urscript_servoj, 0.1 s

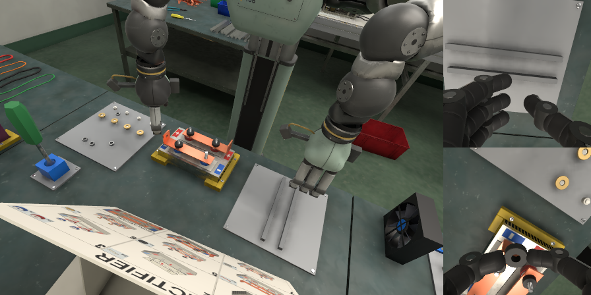R joints 107 22 -115 95 -70 14 -55, 546 -108 111, -1 0 -100, -79 -61 0, 19, tips 0 -20 129, 23 91 138, 0 16 131, -23 90 138. L joints 111 47 -118 104 -74 11 148, 525 281 119, 0 -1 -100, -100 -5 0, 13, tips 0 16 145, 23 -15 146, 0 -15 147, -23 -15 147. Torso joints 726. Base. Camera 903 200 517, -66 -23 -72, -44 89 12
servoj([1.8679, 0.3762, -2.0088, 1.6539, -1.2243, 0.2497, -0.9663]) # right
rq_move(217) # right
set_thumb([0.000, -0.020, 0.129]) # right
set_index([0.023, 0.091, 0.138]) # right
set_middle([0.000, 0.016, 0.131]) # right
set_ring([-0.023, 0.090, 0.138]) # right
servoj([1.9324, 0.8173, -2.0580, 1.8096, -1.2947, 0.1891, 2.5751]) # left
rq_move(228) # left
set_thumb([0.000, 0.016, 0.145]) # left
set_index([0.023, -0.015, 0.146]) # left
set_middle([0.000, -0.015, 0.147]) # left
set_ring([-0.023, -0.015, 0.147]) # left
set_torso([0.726])
set_base([0.000, 0.000, 0.0000])

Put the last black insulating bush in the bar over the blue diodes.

servoj([1.8484, 0.2584, -1.9733, 1.5928, -1.2306, 0.2650, -0.8217]) # right
rq_move(246) # right
set_thumb([0.000, -0.018, 0.128]) # right
set_index([0.023, 0.092, 0.138]) # right
set_middle([0.000, 0.013, 0.129]) # right
set_ring([-0.023, 0.091, 0.138]) # right
servoj([1.9339, 0.8178, -2.0575, 1.8099, -1.2960, 0.1907, 2.5748]) # left
rq_move(226) # left
set_thumb([0.000, 0.017, 0.145]) # left
set_index([0.023, -0.015, 0.147]) # left
set_torso([0.725])
set_base([0.000, 0.000, 0.0002])
